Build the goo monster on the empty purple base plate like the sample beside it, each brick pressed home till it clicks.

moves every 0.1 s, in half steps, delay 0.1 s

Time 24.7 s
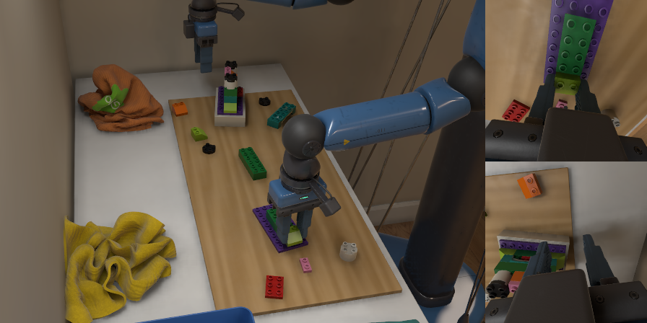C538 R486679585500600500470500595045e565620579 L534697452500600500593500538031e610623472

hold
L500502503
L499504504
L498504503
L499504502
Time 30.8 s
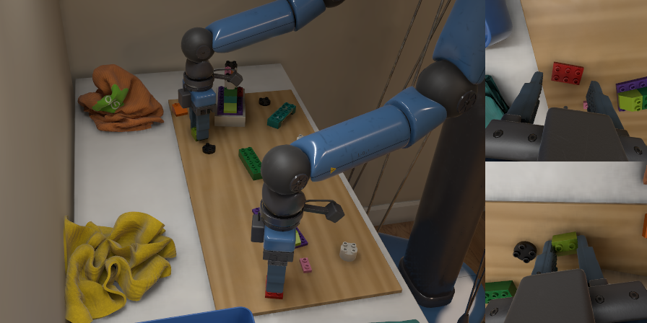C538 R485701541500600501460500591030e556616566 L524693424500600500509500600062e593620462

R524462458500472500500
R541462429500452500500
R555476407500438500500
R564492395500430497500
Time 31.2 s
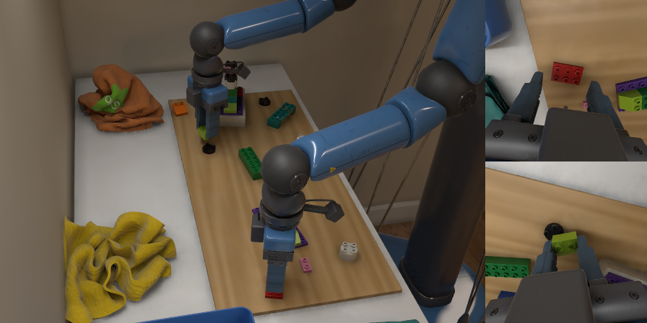C538 R492693529499600501437499577030e561618565 L524693424500600500509500600062e593620462

R565500391500428497500
R563500390498426499500
R563500390498426499500
R565500391498426499500
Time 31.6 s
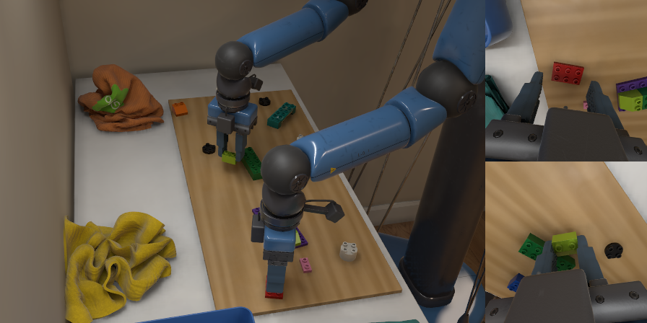C538 R506692505500600501405500531030e565617558 L524693424500600500509500600062e593620462

R565500391498426499500
R562502394498430499500
R552508411498442499500
R538516433498456499500
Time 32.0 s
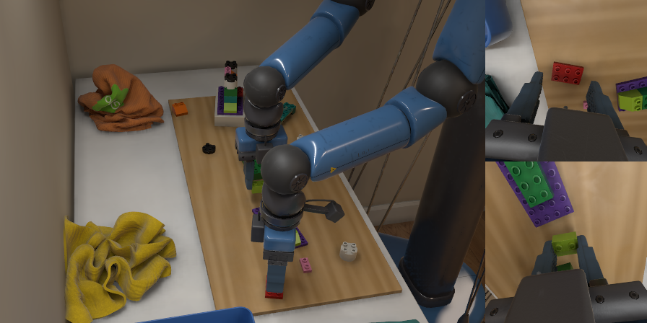C538 R520693482500600501403500478030e565613546 L524693424500600500509500600062e593620462

R521522463498474499500
R508520489
R502512501499500502500
R499502502
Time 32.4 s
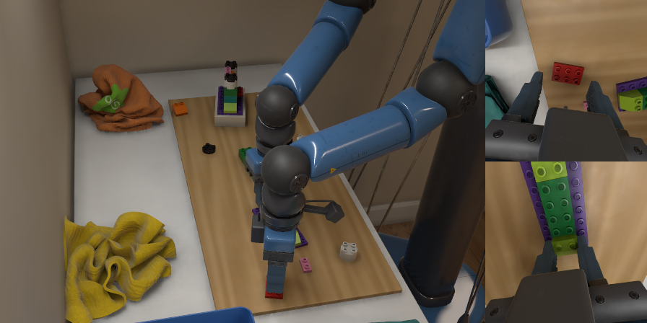C538 R524697475501600500408501462030e564609538 L524693424500600500509500600062e593620462

hold
hold
R500500500
hold
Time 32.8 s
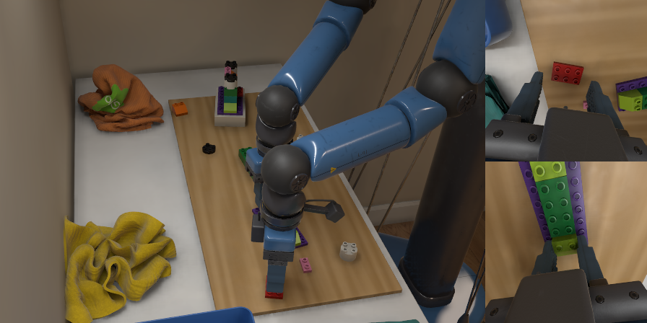C538 R524697475500600500407500462030e564610538 L524693424500600500509500600062e593620462

hold
R501500498
R502502497
hold
R501502498
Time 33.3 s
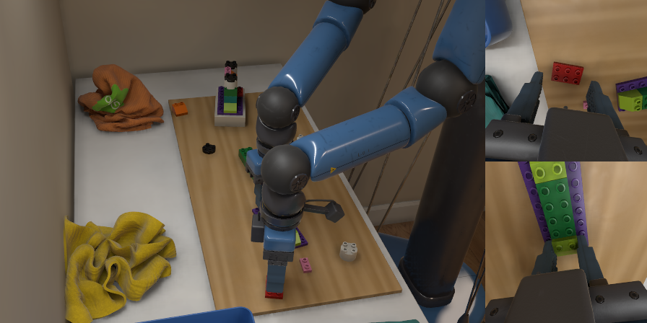C538 R524698475500600500407500462030e564609537 L524693424500600500509500600062e593620462

R500504500
R500506500
R500508500
R500512500
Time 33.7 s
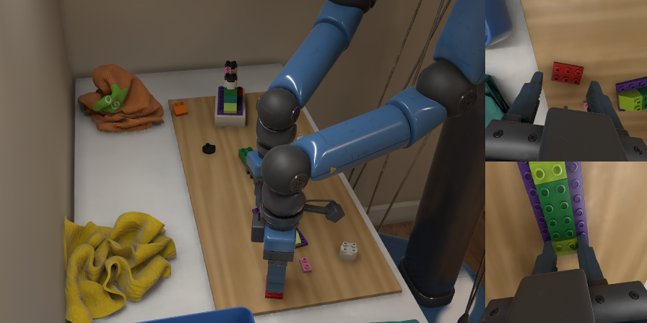C538 R524699474500600500407500462030e563609537 L524693424500600500509500600062e593620462

R500518500
R500518500
R500516503
hold
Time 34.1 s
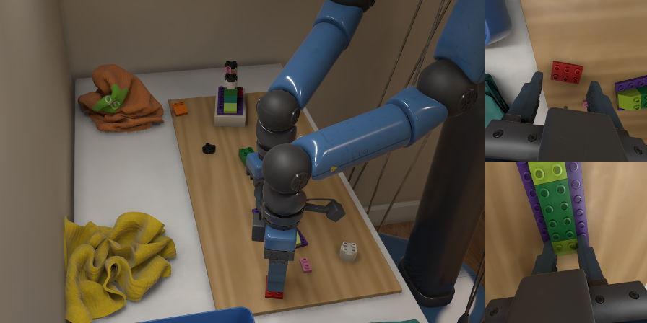C538 R524699474500600500407500462030e563608536 L525693424500600500509500600062e593620462

hold
R500508503 L500516500
R500500503 L502530501
L502536501
L499532502
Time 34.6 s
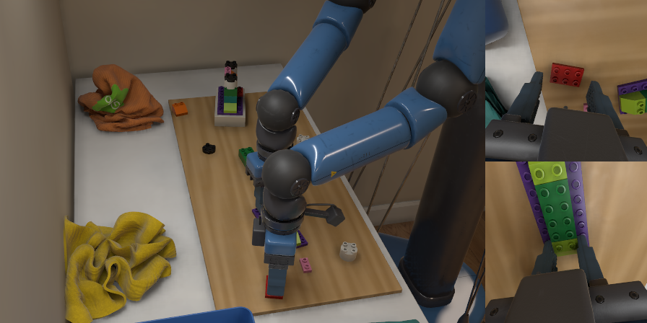C538 R524699474500600500407500462030e563609537 L525697424500600500509499600062e593620462

L500524503
L502514501
hold
hold
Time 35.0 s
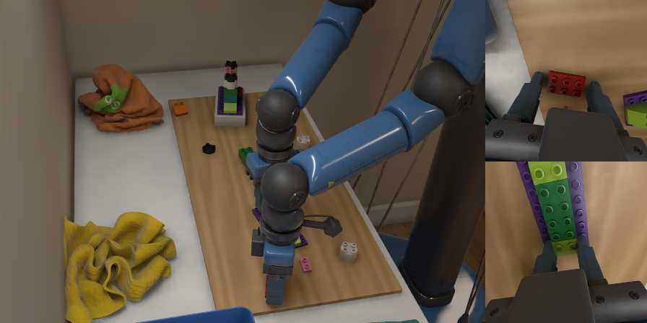C538 R524699474500600500407500462030e563609537 L525702424500600500509499600062e591620461

R500498500500500500513 L498500499500500500460
L500500500500500500460
L500500500500500500460
hold
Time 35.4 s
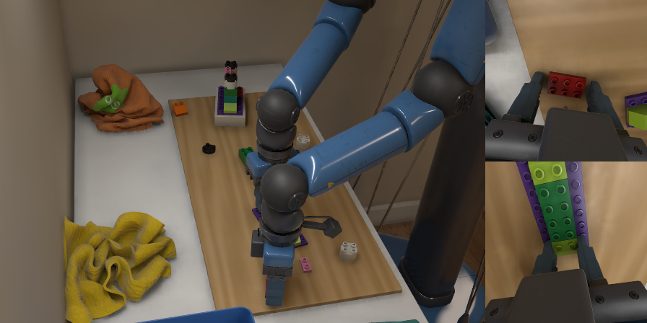C538 R524699475500600500407500462030e563609537 L525703424500600500509500600062e591620461

L500500500500500500460
L502500501500500500490
L500500500500500500490
L500500500500500500490
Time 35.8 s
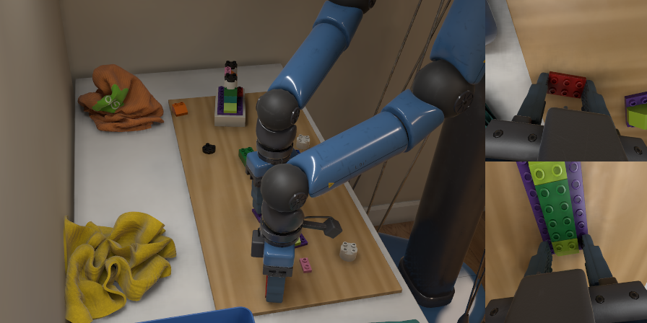C538 R524699474500600500407500462043e563609537 L525703424500600500509499600047e591620461

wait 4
R500488500
R500472503 L500496503500502500500
R502458517500504500500 L502484517500514500500
R507454538500512500500 L506468535500528500500
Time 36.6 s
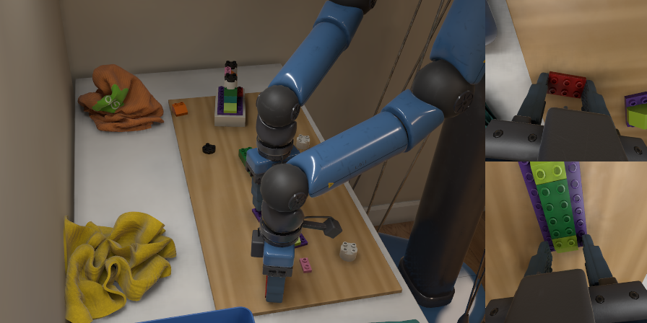C538 R524696475500600500407500462043e564610538 L525702424500600501509499600047e591620461

R510468573500522500500 L510444563500548500500
R515488604501530498500 L513428585500564500500
R518498619501536498500 L516440595500572500500
R517500623500538500500 L515466596500576500500
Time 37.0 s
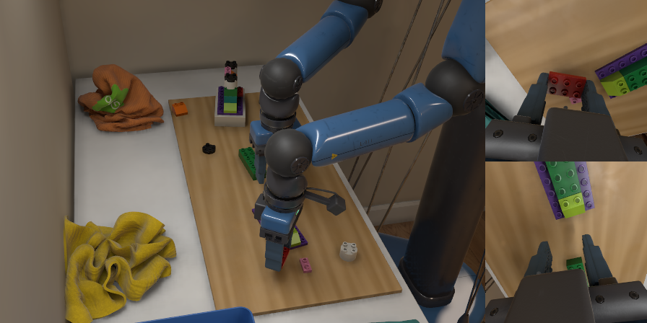C538 R526689489500600500403500477043e572618554 L527691437500600500543500591047e600622468

R516502622500538500500 L515504594503576500500
R517502620502538501500 L514534588503572500500
R516500622503536500500 L510538570502556501500
R516500622501536498500 L508526546500536500500
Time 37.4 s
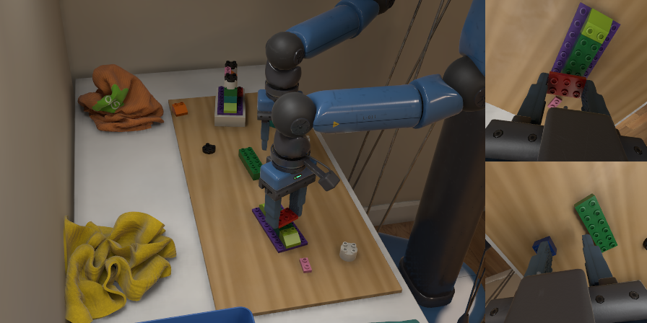C538 R530689516500600500400500506043e585623574 L530691458500600500585500553047e608623472

R517502620500538500500 L505512524500518500500
R517502620502538501500
R517502620503536500500 L500500500
R516506612503534500500
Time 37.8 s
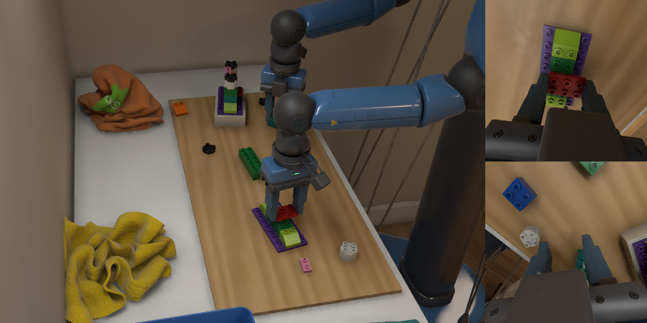C538 R534689546500600499407501537043e605621586 L531694464500600500593500538047e610623472

R511512586502526501500
R506514555502516501500
R504510528502508501500
hold
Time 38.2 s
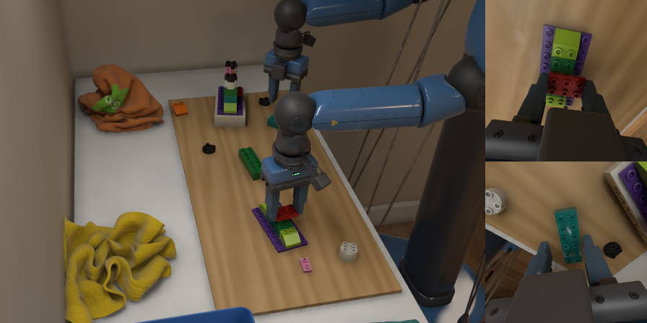C538 R536691562500600499414501551043e612620585 L531694464500600500593500538047e610623472

R499502502
hold
hold
L500502500
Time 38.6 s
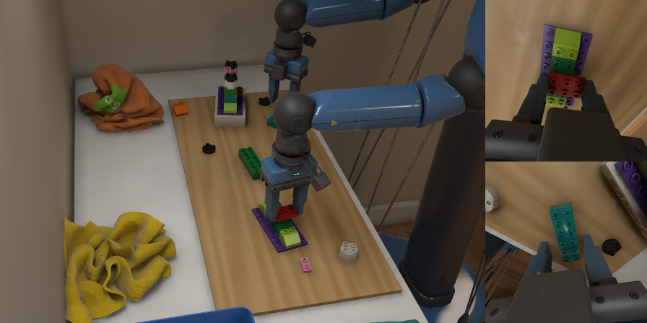C538 R536692563500600500415500552043e612620585 L531694464500600500593500538047e610623472

L500504500
L500504500
hold
L500504500
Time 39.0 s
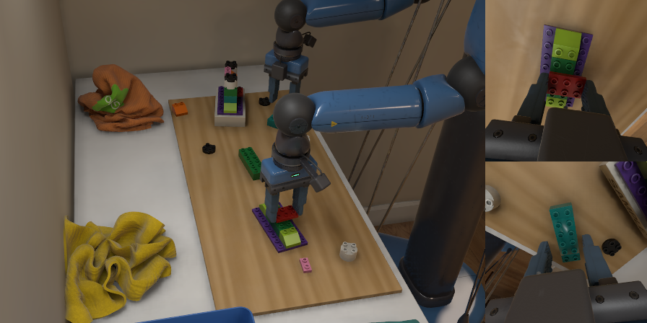C538 R536692563500600500415500552043e612620585 L531695464500600500593500538047e609623472

L500506500
L500508500
L500514500
L500518500
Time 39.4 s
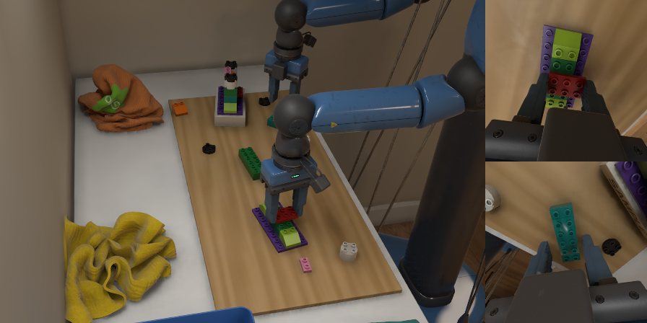C538 R536692563500600500415500552043e612620585 L531695464500600500593500538047e609623472

L500520500
hold
hold
R497512500 L500508500
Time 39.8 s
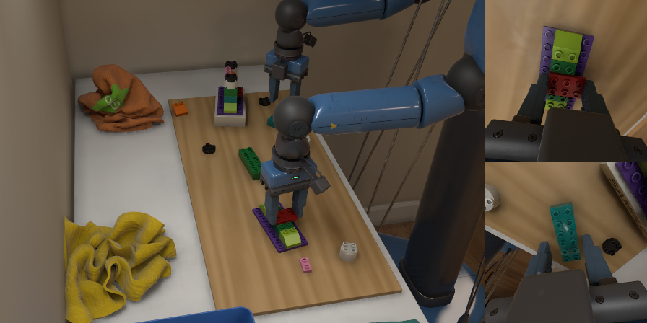C538 R537692563500600500415500552043e612620585 L531696464500600500592500538047e609623472

R498526503 L500500500
R499530502
R500528500 L500498500
R502520501 L502498501
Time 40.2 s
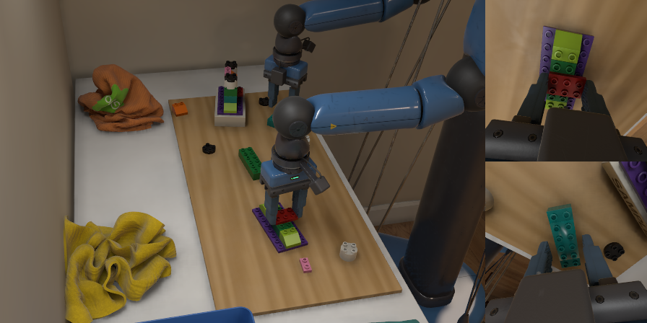C538 R536697563500600500415500552043e611620584 L531696464500600500592500538047e609623472

R502512501
hold
R500502500
R500500500500500500460 L500500500500500500512
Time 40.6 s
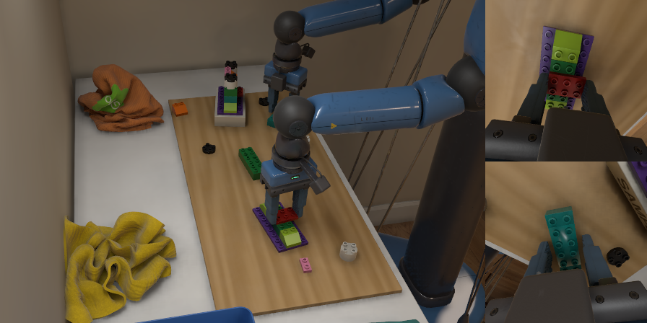C538 R536699564500600500415500552043e611620584 L531696464500600500592500538047e609623472

R500500500500500500460
R500500500500500500460
hold
R500500500500500500469
